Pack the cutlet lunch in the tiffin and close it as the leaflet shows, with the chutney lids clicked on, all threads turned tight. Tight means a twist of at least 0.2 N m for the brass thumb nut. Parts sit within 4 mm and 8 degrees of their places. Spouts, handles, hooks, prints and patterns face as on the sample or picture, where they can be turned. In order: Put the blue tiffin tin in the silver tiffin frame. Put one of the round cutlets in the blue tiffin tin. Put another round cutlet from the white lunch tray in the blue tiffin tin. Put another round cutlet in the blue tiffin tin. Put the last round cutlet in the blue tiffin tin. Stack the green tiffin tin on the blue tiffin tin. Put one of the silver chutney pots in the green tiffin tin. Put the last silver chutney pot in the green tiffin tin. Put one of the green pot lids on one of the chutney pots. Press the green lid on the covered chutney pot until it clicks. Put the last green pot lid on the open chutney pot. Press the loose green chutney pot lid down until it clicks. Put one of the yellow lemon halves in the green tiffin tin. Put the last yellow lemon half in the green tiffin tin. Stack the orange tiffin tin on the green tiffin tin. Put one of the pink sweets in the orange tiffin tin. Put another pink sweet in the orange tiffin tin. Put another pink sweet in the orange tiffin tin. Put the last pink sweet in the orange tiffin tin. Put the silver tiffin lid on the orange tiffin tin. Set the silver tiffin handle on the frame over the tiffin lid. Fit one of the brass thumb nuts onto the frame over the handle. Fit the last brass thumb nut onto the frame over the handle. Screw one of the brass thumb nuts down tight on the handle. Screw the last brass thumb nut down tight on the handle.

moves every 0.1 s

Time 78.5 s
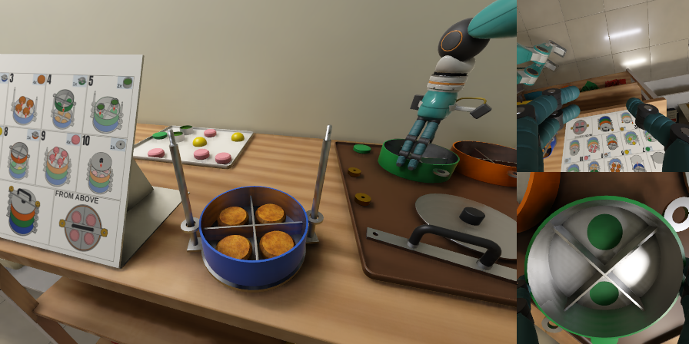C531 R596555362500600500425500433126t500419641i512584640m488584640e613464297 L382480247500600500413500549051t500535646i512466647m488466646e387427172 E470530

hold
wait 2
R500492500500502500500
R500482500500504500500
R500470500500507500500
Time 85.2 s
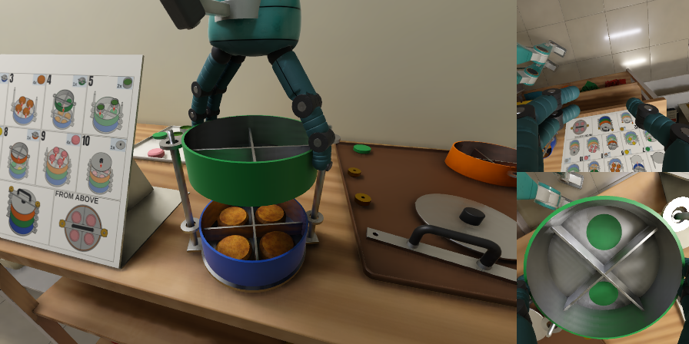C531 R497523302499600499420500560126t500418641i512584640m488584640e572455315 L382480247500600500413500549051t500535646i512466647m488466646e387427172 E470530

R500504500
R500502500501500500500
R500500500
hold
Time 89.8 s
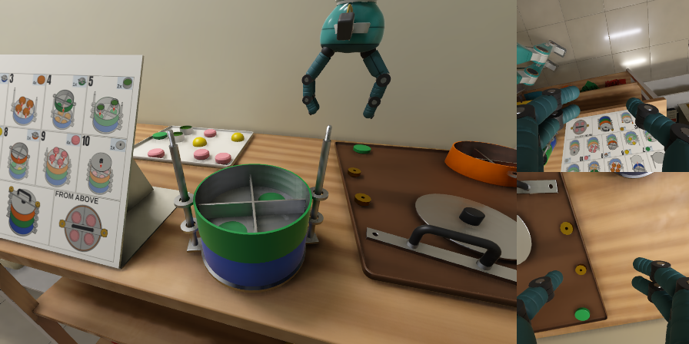C531 R537523345500600502409499541075t500447645i512539647m488539647e600454305 L382480247500600500413500549051t500535646i512466647m488466646e387427172 E470530

R534512537501496499500t500510500i500495500m500495500
R534512537501496499500t500511500
R534512537501496499500t500510500e498504502
R534512537501496500500t500502500i500497500m500497500
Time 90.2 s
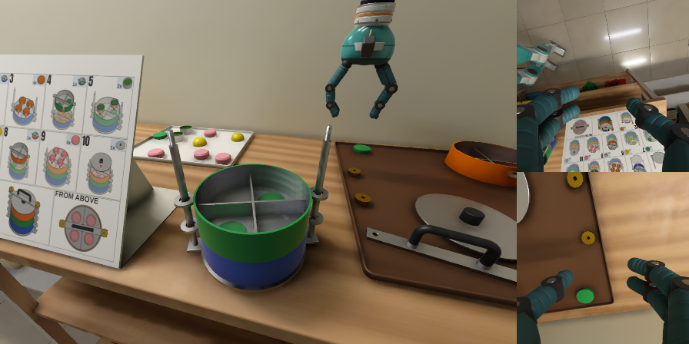C531 R552528361501600503406500535058t500460646i512535647m488535647e601457305 L382480247500600500413500549051t500535646i512466647m488466646e387427172 E470530

R534512537501497500500t500510499i500490499m500491499
R534513537501497499500t500502500i500498500m500498500
R533515537501496499500t500513498i500493499m500493499
R532519534501495499500t500500501i500505500m500505500
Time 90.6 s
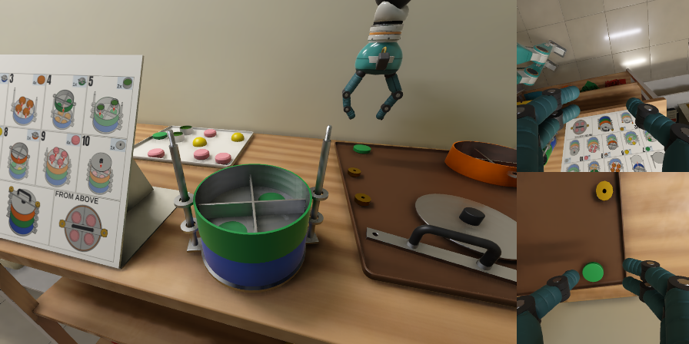C531 R566534377501600504405500530047t500466645i512530646m488530646e596463308 L382480247500600500413500549051t500535646i512466647m488466646e387427172 E470530

R526526528501496499500t500499500
R519531521501496499500
R510529512
R504522505501498500500t500499500i500501500
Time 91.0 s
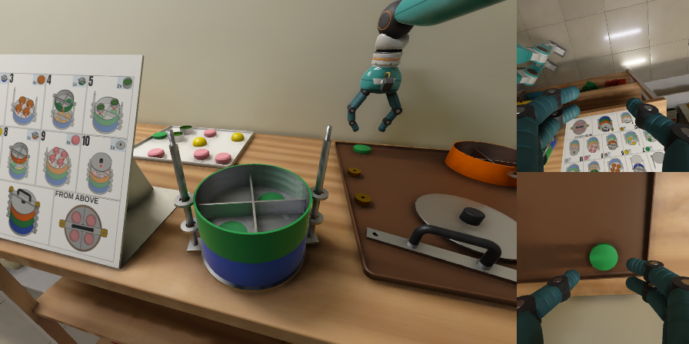C531 R575546386501600504403500525052t500465645i512534646m488534646e588473312 L382480247500600500413500549051t500535646i512466647m488466646e387427172 E470530

R501511501
hold
R500500500
hold
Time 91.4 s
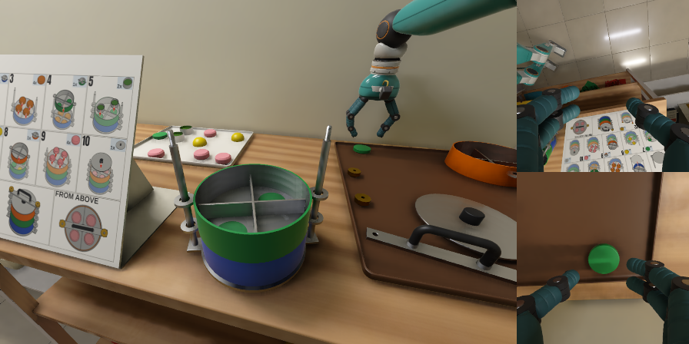C531 R575549387501600505403500524052t500465645i512534646m488534646e587475312 L382480247500600500413500549051t500535646i512466647m488466646e387427172 E470530

R500502500
R500508501
R500515501
R499519500
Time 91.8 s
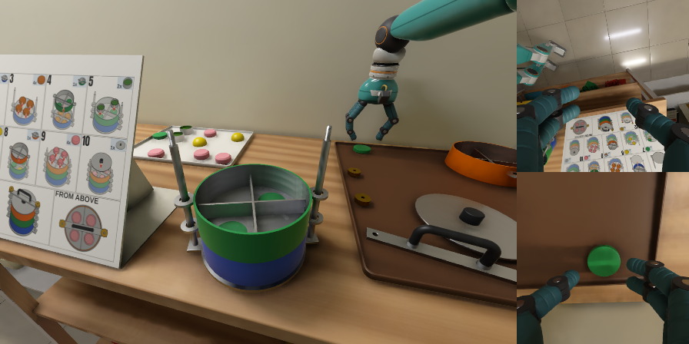C531 R575552387501600505403500524052t500465645i512534646m488534646e586477312 L382480247500600500413500549051t500535646i512466647m488466646e387427172 E470530

R499518500
R500516500
R500514500
R500508500
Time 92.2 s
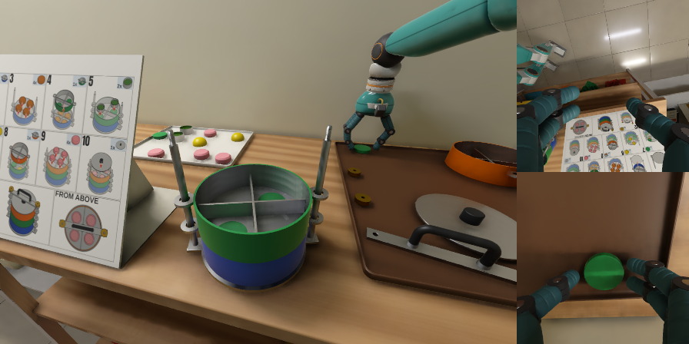C531 R575559387501600505403500524052t500465645i512534646m488534646e584482312 L382480247500600500413500549051t500535646i512466647m488466646e387427172 E470530

hold
hold
Rt500504500i500496500m500496500
R500501500t500505500i500495500
Rm500495500
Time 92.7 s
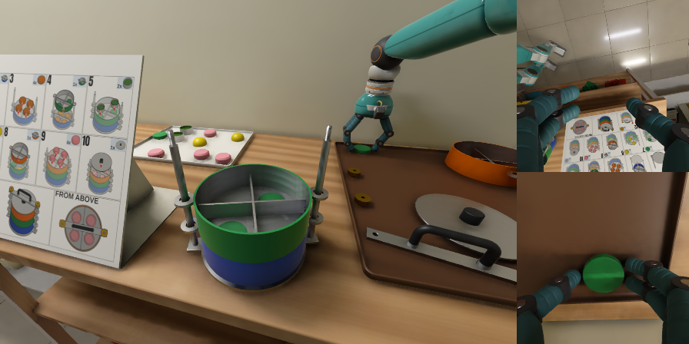C531 R575560387501600505403500524047t500468645i512532646m488532646e583482312 L382480247500600500413500549051t500535646i512466647m488466646e387427172 E470530

Rt500505500i500495500m500496500
Rt500505500i500495500m500496500
Rt500505500i500495500m500496500
Rt500501500i500499500m500501500
Rt500504499i500498499m500498500
Rt500507498i500495499m500495499
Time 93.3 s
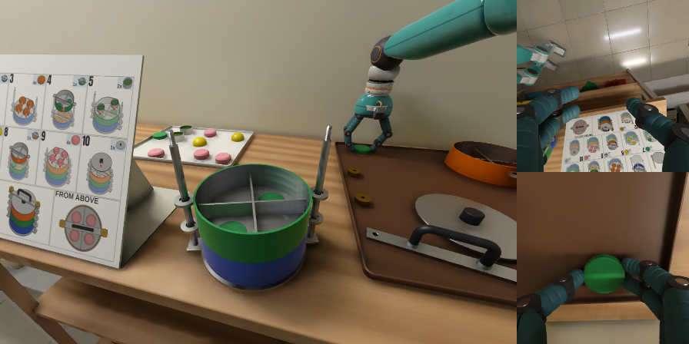C531 R575560387501600505403500524040t500471646i512528647m488529647e583482312 L382480247500600500413500549051t500535646i512466647m488466646e387427172 E470530

Rt500509497i500493498m500493498
hold
Rt500509498i500492499m500493499
hold
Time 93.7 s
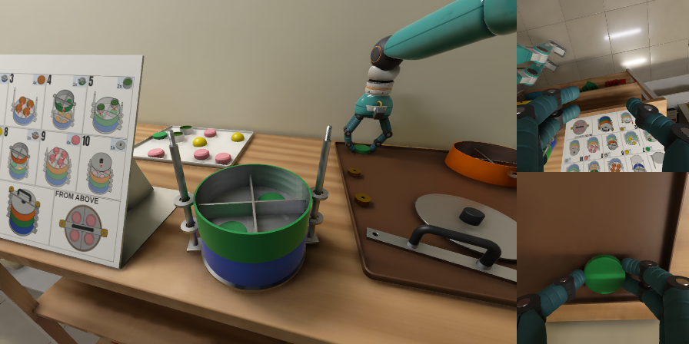C531 R575560387501600505403500524038t500472645i512528646m488528646e583482312 L382480247500600500413500549051t500535646i512466647m488466646e387427172 E470530

hold
R500491500500499500500i500493498
R499483500500497500500e506485500
R491480498500496500500
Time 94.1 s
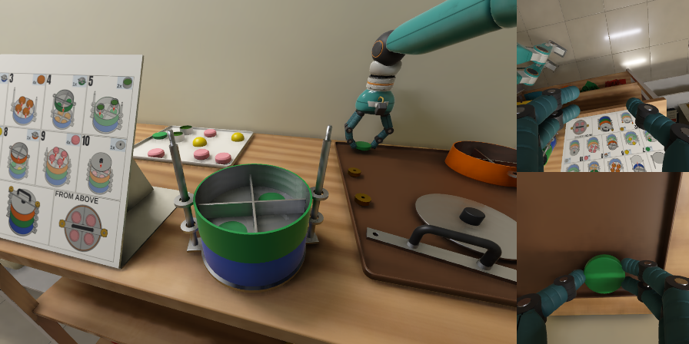C531 R575557387501600505402500522038t500472645i512527647m488528647e585479312 L382480247500600500413500549051t500535646i512466647m488466646e387427172 E470530

R481482494499495500500
R468485490499493500500
R459486488499492500500
R454486486498492500500
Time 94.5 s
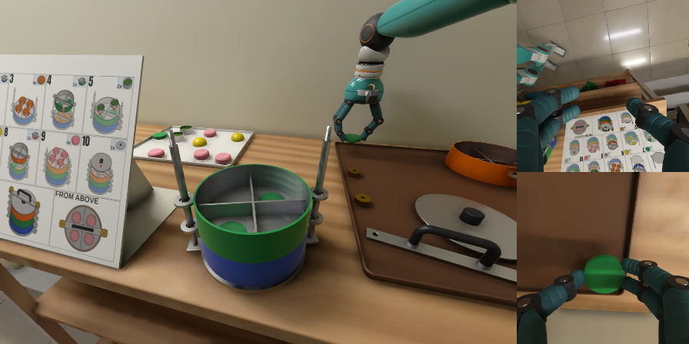C531 R563550383501600504401500513038t500472645i512527646m488528647e586473312 L382480247500600500413500549051t500535646i512466647m488466646e387427172 E470530

R454486486498492500500
R454486486499492500500
R454486487499492500500e485490504
R455487486498493500500e482490505
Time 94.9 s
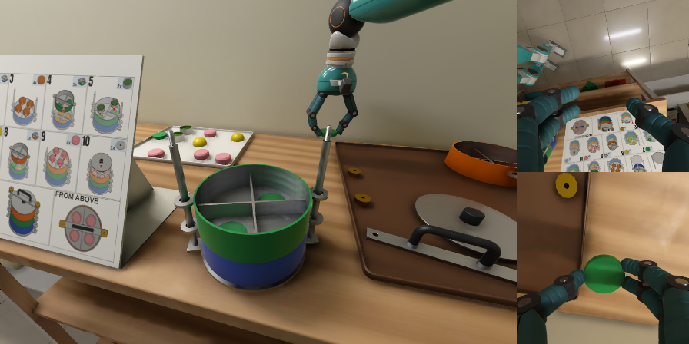C531 R543544377501600502400501500038t500472645i512527646m488528647e581469314 L382480247500600500413500549051t500535646i512466647m488466646e387427172 E470530

R455487486498493500500e480493505
R455489487499492501500e479497504
R458491488499492501500e479498503
R470499491499493500500
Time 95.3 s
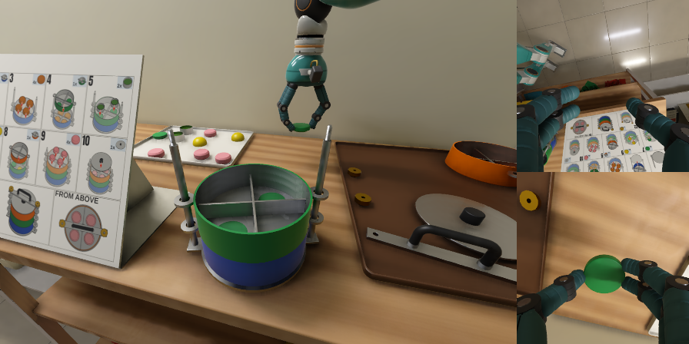C531 R524538371500600501401500489038t500472645i512527646m488528647e573467316 L382480247500600500413500549051t500535646i512466647m488466646e387427172 E470530

R482506494499495500500
R492503498
R498501499
hold
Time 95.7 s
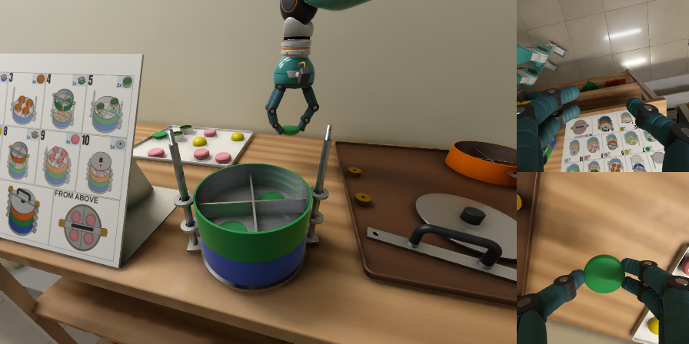C531 R519540370500600500401500485038t500472645i512527646m488528647e569468316 L382480247500600500413500549051t500535646i512466647m488466646e387427172 E470530

hold
hold
B500501497
B500503491
B500506483
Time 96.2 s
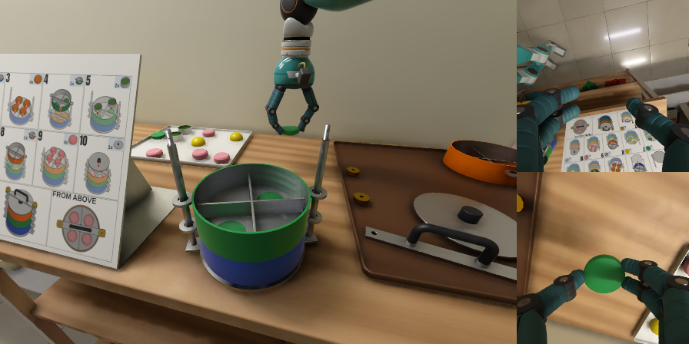C531 R519540370500600500401500485038t500472645i512527646m488528647e569468316 L382480247500600500413500549051t500535646i512466647m488466646e387427172 E470530

B500509476
B500512470
B500514464
B501516457
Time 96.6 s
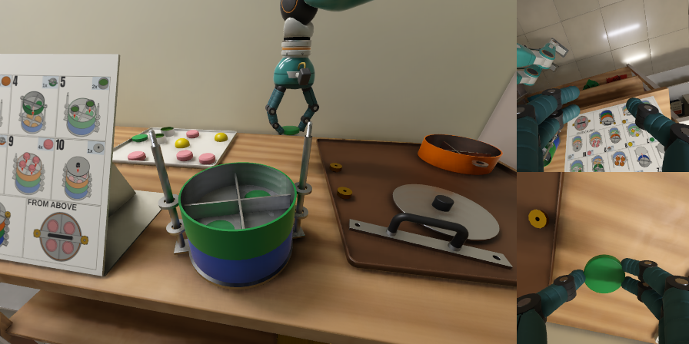C531 R519540370500600500401500485038t500472645i512527646m488528647e570468316 L382480247500600500413500549051t500535646i512466647m488466646e387427172 E470530

B501518451
B501520446
B501522441
B501524437
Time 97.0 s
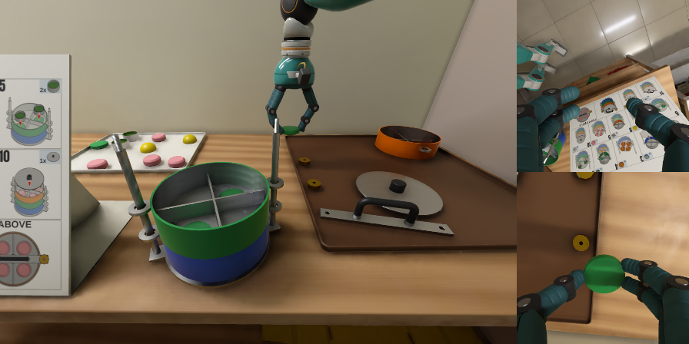C531 R519540370500600500401500485038t500472645i512527646m488528647e570468316 L382480247500600500413500549051t500535646i512466647m488466646e387427172 E470530

B501525432
B502526428
B502528425
B502529422
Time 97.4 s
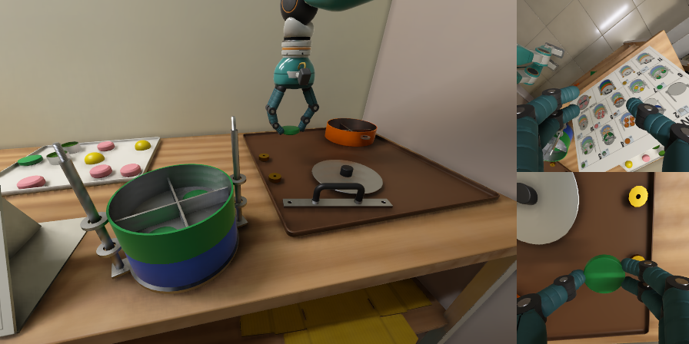C531 R519540370500600500401500485038t500472645i512527646m488528647e569468316 L382480247500600500413500549051t500535646i512466647m488466646e387427172 E470530

B502530419
B502531417
B502531415
B502531415
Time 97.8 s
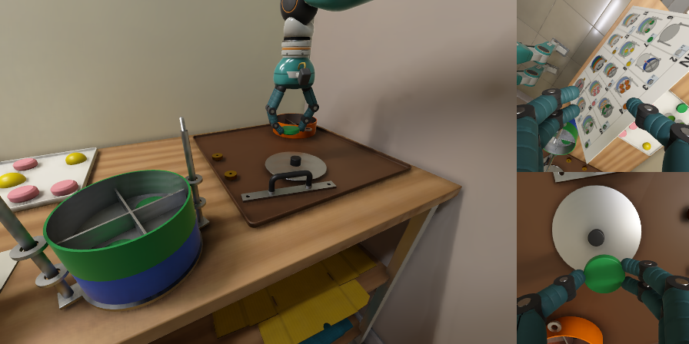C531 R519540370500600500401500485038t500472645i512527646m488528647e570468316 L382480247500600500413500549051t500535646i512466647m488466646e387427173 E470530

B502531416
B502532416
B502531416
B502530417
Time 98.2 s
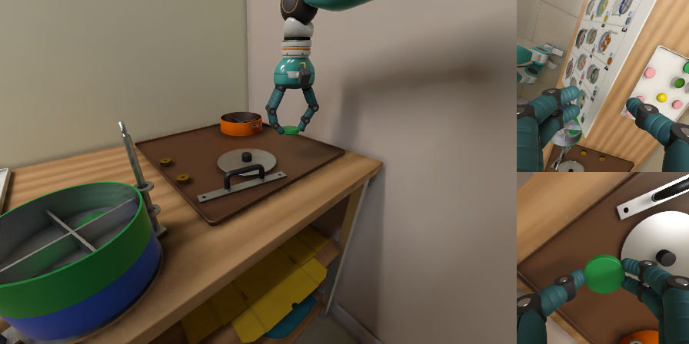C531 R519540370500600500401500485038t500472645i512527646m488528647e570468316 L382480247500600500413500549051t500535646i512466647m488466646e387427173 E470530

B502530420
B502529423
B502528426
B502526429
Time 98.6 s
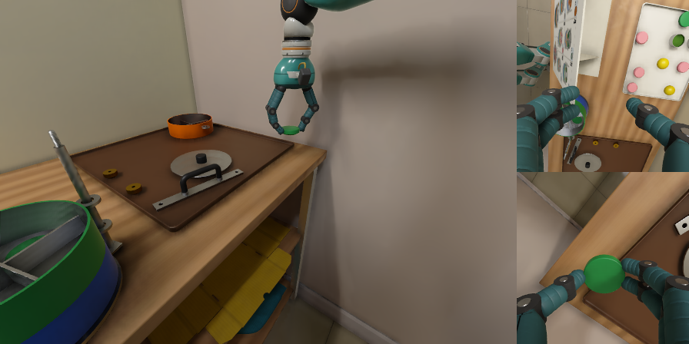C531 R519540370500600500401500485038t500472645i512527646m488528647e570468316 L382480247500600500413500549051t500535646i512466647m488466646e387427173 E470530

B501525433
B501523438
B501521443
B501519448
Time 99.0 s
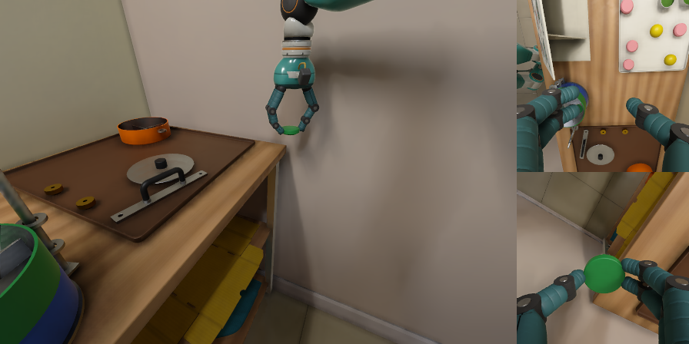C531 R519540370500600500401500485038t500472645i512527646m488528647e570468316 L382480247500600500413500549051t500535646i512466647m488466646e387427173 E470530

B500517454
B500515460
B500512466
B500510473
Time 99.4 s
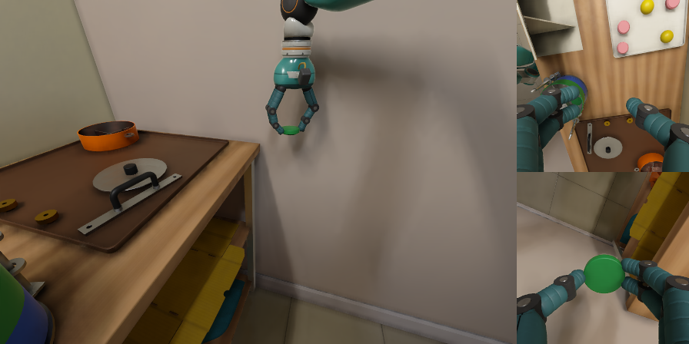C531 R519540370500600500401500485038t500472645i512527646m488528647e570468316 L382480247500600500413500549051t500535646i512466647m488466646e387427173 E470530

B500508479
B500505486
B500503493
hold
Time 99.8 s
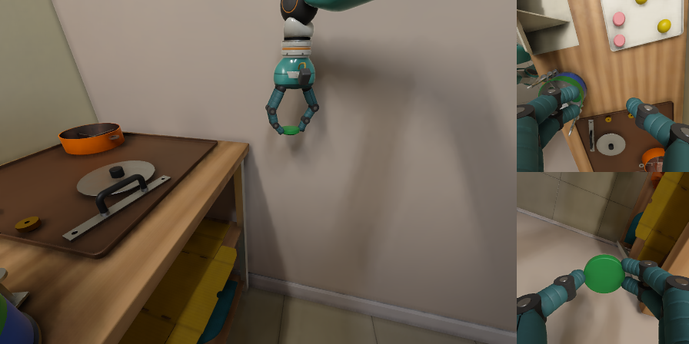C531 R519540370500600500401500485038t500472645i512527646m488528647e570468316 L382480247500600500413500549051t500535646i512466647m488466646e387427172 E470530

hold
hold
E509500
E532500
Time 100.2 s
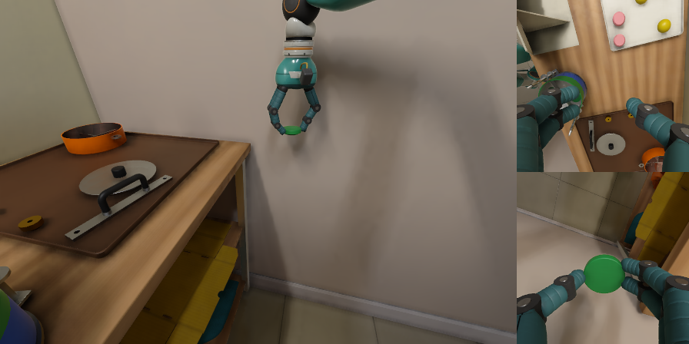C531 R521540369500600500401500487038t500472645i512527646m488528647e571468315 L383480249500600500414500550051t500535646i512466647m488466646e386427174 E471530

E564500
E597500
E623500
E638500
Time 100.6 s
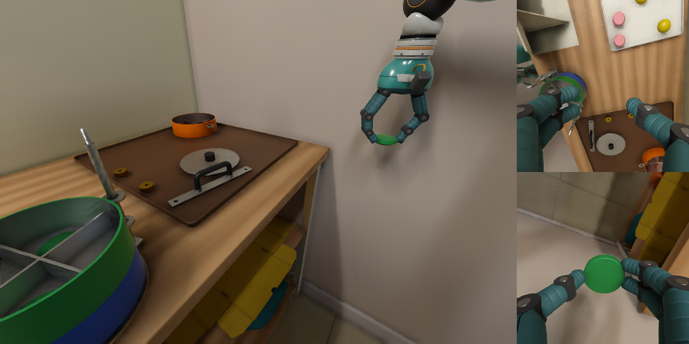C531 R578540348500600500404500527038t500472645i512527646m488528647e602468278 L403480293500600500441500581051t500535646i512466647m488466646e376427224 E495530

E640500
E629500
E604500
E569500
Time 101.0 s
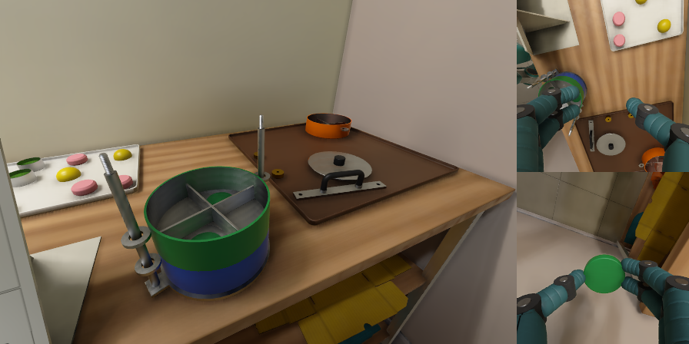C531 R630540291500600500431500572038t500472645i512527646m488528647e615468218 L451480333500600500490500600051t500535646i512466647m488466646e393427286 E525530

hold
hold
hold
hold
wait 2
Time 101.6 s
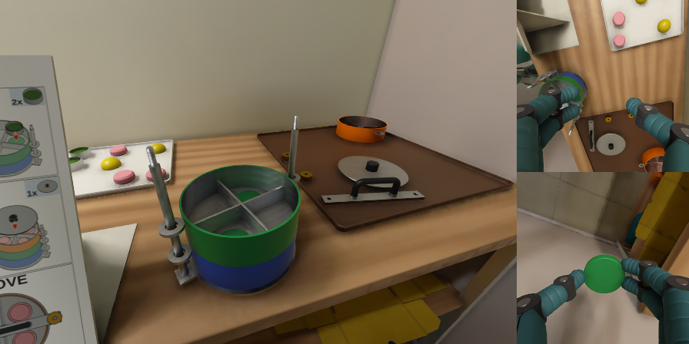C531 R636540279500600500437500578038t500472645i512527646m488528647e615468209 L461480336500600500499500600051t500535646i512466647m488466646e399427295 E530530

R499500500500501500500 L499501501500499500500t500499500i500501500
R495498502500506500500 L491506504500495500500
R489496506500512500500 L482513509501490500500
R479495510500520500500 L471521514501485500500
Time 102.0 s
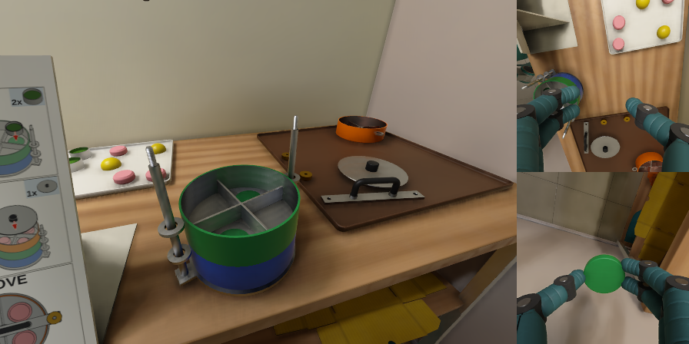C531 R633539281500600500445500583038t500472645i512527646m488528647e614468209 L457482338500600501491499600050t500534646i512467647m488466646e396429294 E530530

R472495512500526500500t500508498m500493498 L463528518502481500500
R470495514500528499500 L460531520502480499500
R470494514500529499500 L460532519502479499500
R469494514500530500500e494493512 L460531520502479500500
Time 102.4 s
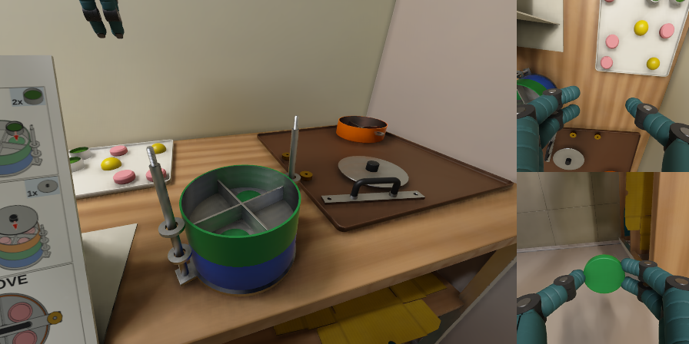C531 R621537286501600500482500598038t500472645i512527646m488527646e613466213 L441495346500600503462497593050t500534646i512467647m488466646e388436291 E530530

R469495514500530501500e493493513 L460531520502479500500
R469494515501530500500 L459531520502479499500
R468494515500530500500 L459532520502479499500
R469494514500530500500 L459532520502479499500
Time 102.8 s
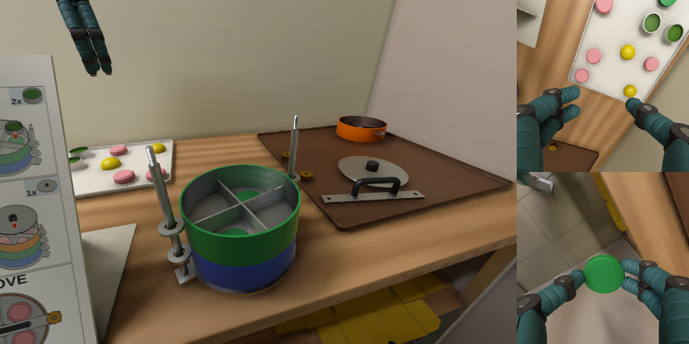C531 R609534292500600500521500598038t500472645i512527646m488527646e609463218 L425507354500600505438496579050t500534646i512467647m488466646e383441290 E530530

R469495514500530500500 L460531520503480499500
R469495515500530500500 L460531520503480499500
R469495515500530500500e487494517 L460531520502479499500
R469495514500530500500 L460532520502479498500
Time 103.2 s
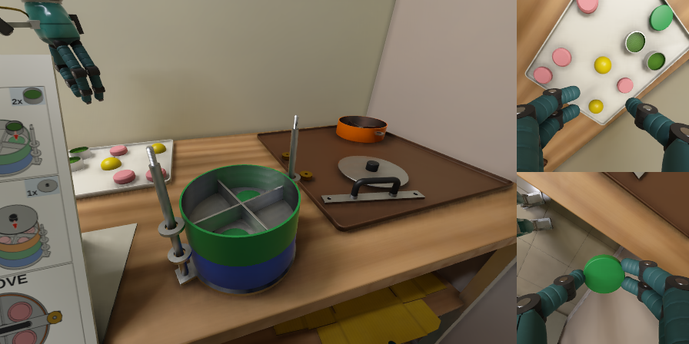C531 R594532299500600500565500576038t500472645i512527646m488527646e605462226 L406522364500600508415495553050t500534646i512467647m488466646e383444291 E530530

R469494514500530500500 L460531520503479498500
R469495514500530500500 L460531520503479498500
R470494514500530499500 L461530520503480498500
R469495514500530499500 L462531519502480498500
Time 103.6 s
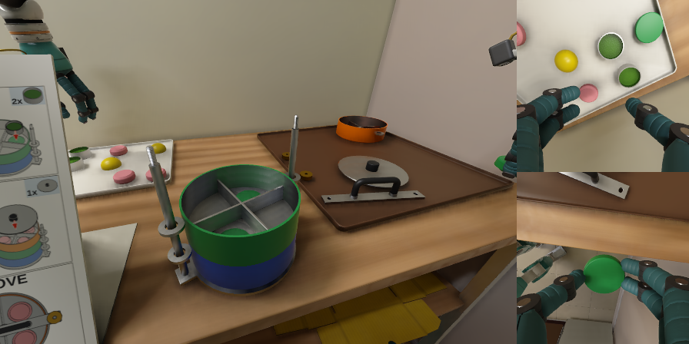C531 R580529305500600500591500540038t500472645i512527646m488527646e598461233 L389536373500599511403497524050t500534646i512467647m488466646e387450297 E530530

R469494515501530500500e481494517 L465532517502481498500
R469495515501530500500 L475527513502484498500
R470495514500529500500 L486520508502489499500
R473500512500529500500 L494511503501494500500
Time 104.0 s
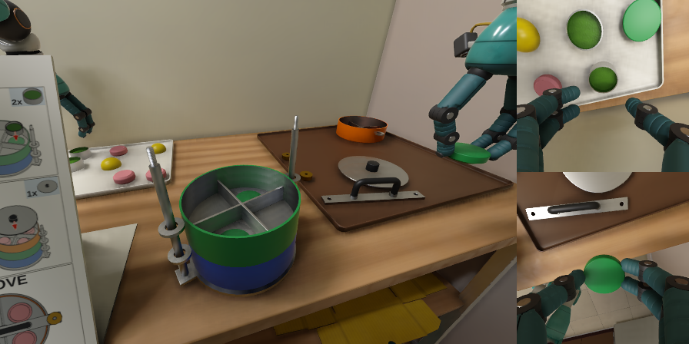C531 R567527311500600500600500497038t500472645i512527646m488527646e590459240 L378548379500599513400500500050t500534646i512467647m488466646e393461303 E530530

R478502510501527500500
R486505506501521500500
R493507503500514500500
R497505501500507500500
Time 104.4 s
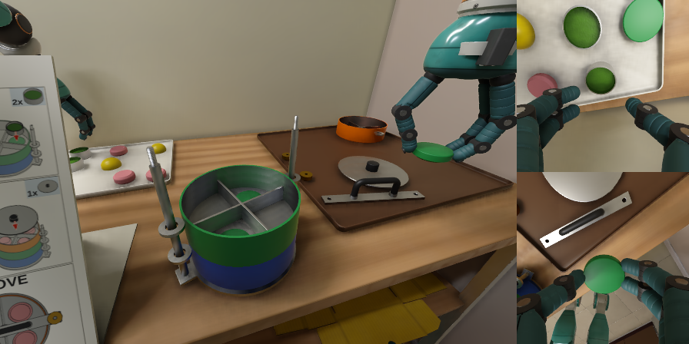C531 R560529314500600500594500466038t500472645i512527646m488527646e585461244 L377549379500599514400500498050t500534646i512467647m488466646e393462304 E530530

hold
R501500500
R501500500500500500500
L500502500
